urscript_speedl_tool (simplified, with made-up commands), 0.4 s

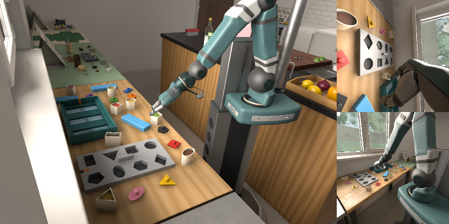R -22 493 903, -49 80 35, -58 0 -82, 39, tips 15 10 124, 15 83 125, 6 43 75. Base. Camera 643, 3 48 88, 100 -5 0

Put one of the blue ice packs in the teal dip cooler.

speedl(in_tool([-0.108, -0.045, 0.212, 0.15, -0.19, 0.19]), a=5)
rq_move(153)
set_thumb([0.000, 0.000, 0.000])
set_index([0.000, 0.000, 0.000])
set_middle([0.000, 0.000, 0.000])
set_base([0.000, 0.000, 0.000])
